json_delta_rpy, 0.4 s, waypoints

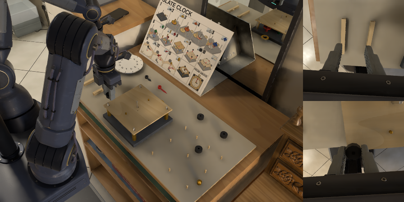R 355 -42 135, 0 -1 -100, 1 -100 1, 27. L 442 162 142, 0 0 -100, 1 -100 0, 40. Base. Camera -46 -748 914, 46 53 -71, 76 -65 1

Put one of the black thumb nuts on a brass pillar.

{"right": {"position": {"x": -1.4, "y": 1.8, "z": -13.7}, "rotation": {"roll": 0.2, "pitch": 0.1, "yaw": 0.0}, "grip": 0.00}, "left": {"position": {"x": 0.0, "y": -0.3, "z": 0.0}}, "base": {"forward": 0.1, "left": 0.3, "turn_left": 0.0}}
